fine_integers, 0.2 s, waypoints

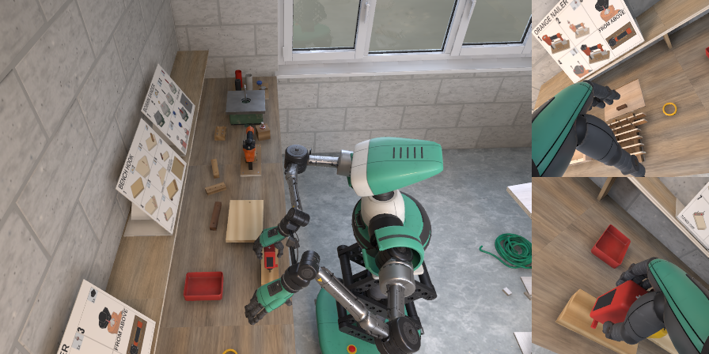R 463 84 965, 0 1 -100, 100 1 0, 54, tips 15 12 124, 21 82 126, 4 81 125, -12 82 122, -28 84 110. L 465 411 1166, 0 -1 -100, -97 -23 0, 96, tips 15 12 123, 21 -106 124, 4 -106 125, -13 -107 122, -28 -104 102. Base. Camera 451 1020 2256, 1 -73 -69, -100 1 -3
46296,8408,96529,-22014,-22315,-62,5428,1513,1244,12446,2098,8199,12564,408,8145,12547,-1243,8187,12170,-2782,8390,10979,46488,41147,116591,24576,-19520,130,9600,1510,1201,12308,2107,-10567,12423,400,-10621,12529,-1251,-10690,12154,-2812,-10438,10221,0,0,0

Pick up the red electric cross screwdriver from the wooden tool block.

46251,8422,96594,-21967,-22477,-41,4173,1520,1860,12446,2097,7488,12566,410,7397,12548,-1241,7442,12172,-2784,7864,10952,46483,41160,116588,24507,-19643,118,9600,1510,1201,12308,2107,-10567,12423,400,-10621,12530,-1251,-10690,12154,-2812,-10438,10221,4,46,3
